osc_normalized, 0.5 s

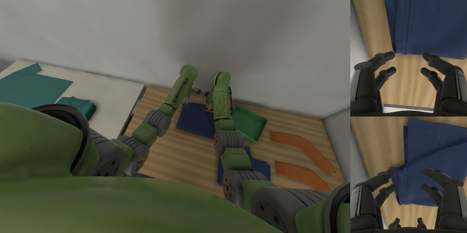R 600 -92 115, 7 0 -100, -100 0 -7, 54, tips 18 -35 146, 18 35 146, -18 35 146, -18 -35 146. L 604 75 115, 7 0 -100, -100 0 -7, 54, tips 19 35 146, 18 -35 146, -18 -35 147, -18 35 147. Base. Camera 98 17 792, 46 12 -88, 26 -97 0

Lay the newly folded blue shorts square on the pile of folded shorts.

[-0.519, -0.197, -0.016, 0.009, -0.023, -0.026, 0.13, 0.000, 0.000, 0.000, 0.000, 0.000, 0.000, 0.000, 0.000, 0.000, 0.000, 0.000, 0.000, -0.493, -0.029, -0.008, 0.001, -0.033, -0.036, 0.13, 0.000, 0.000, 0.000, 0.000, 0.000, 0.000, 0.000, 0.000, 0.000, 0.000, 0.000, 0.000, 0.000, 0.000, 0.000]
